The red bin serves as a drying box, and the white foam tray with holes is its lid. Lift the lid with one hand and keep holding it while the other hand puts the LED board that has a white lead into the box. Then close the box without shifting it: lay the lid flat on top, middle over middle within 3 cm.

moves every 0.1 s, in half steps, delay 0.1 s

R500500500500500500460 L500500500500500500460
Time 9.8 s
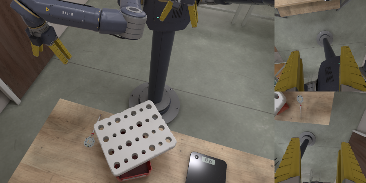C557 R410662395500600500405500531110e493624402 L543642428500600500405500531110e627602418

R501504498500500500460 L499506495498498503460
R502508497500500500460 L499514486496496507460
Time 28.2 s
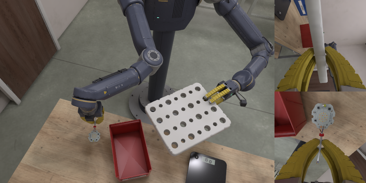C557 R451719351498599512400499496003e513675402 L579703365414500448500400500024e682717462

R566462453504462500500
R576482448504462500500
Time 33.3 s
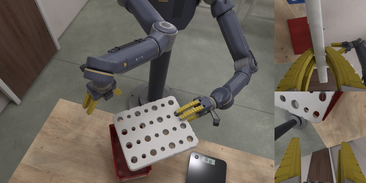C557 R464676352488598516422501437110e525643405 L541703344409500459500400500024e652721435

R491492506 L406514446500506500500
L420524454500506500500
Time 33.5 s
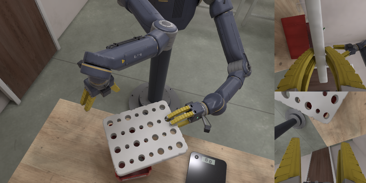C557 R463674353488598516422501437110e524641406 L531704338408500461500400500024e641721429

L438536463500504500500
L463542476
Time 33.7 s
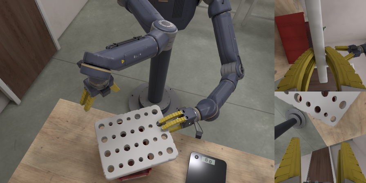C557 R463674353487598517422501437110e524641406 L523707334407500464500400500024e630721425

L480542486500500500500
L493534496
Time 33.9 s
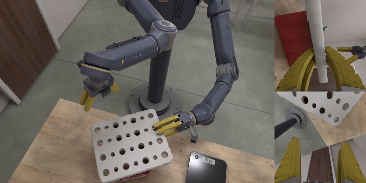C557 R463674353487598517422501437110e524641406 L519712332407500464500400500024e624722424

L498524499
L500512500
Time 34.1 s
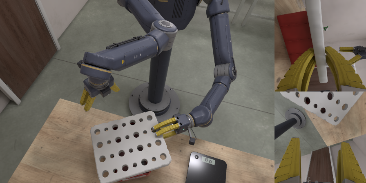C557 R463674353487598517422501437110e524641406 L519715331407500464500400500024e621723424

L500504500500500500528e492508505
L500502500
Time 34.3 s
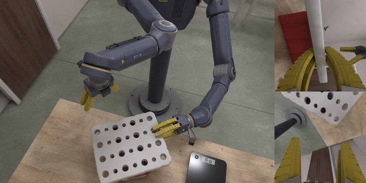C557 R463674353487598517422501437110e524641406 L519716331407499464500400500024e621724425

hold
hold
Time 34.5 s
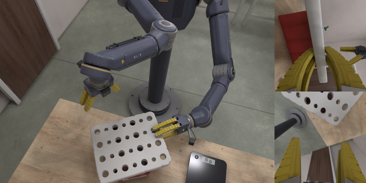C557 R463674353487598517422501437110e524641406 L519716331407500464500400500024e620725425

hold
hold
